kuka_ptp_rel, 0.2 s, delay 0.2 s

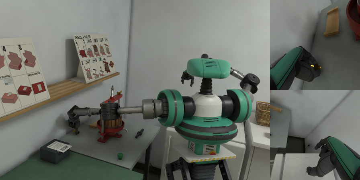R joints 122 52 -83 110 92 -80 38, 476 -121 368, 0 -1 -100, 92 39 0, 41, tips 15 8 124, 15 85 125, 7 44 74, -10 40 66, -22 39 60. L joints 66 75 -78 46 126 -43 -50, 496 658 15, 1 0 -100, -100 6 -1, 6, tips 15 -31 124, 16 -62 125, 6 -44 71, -10 -40 63, -21 -39 57. Torso joints 256. Base. Camera -1013 700 775, 92 -27 -28, -26 -96 7

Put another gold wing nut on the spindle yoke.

R: PTP_REL {A1 0.00, A2 -0.05, A3 -0.01, A4 -0.02, A5 -0.01, A6 -0.01, A7 0.02}
R: GRIP(40.6)
L: PTP_REL {A1 1.14, A2 3.74, A3 0.55, A4 4.58, A5 -2.16, A6 -1.09, A7 2.67}
L: GRIP(0.0)
L: SET_middle({middle_x 0.0, middle_y -0.2, middle_z -1.7})
L: SET_ring({ring_x 0.0, ring_y 0.0, ring_z -1.3})
L: SET_little({little_x -0.5, little_y 0.2, little_z -1.4})
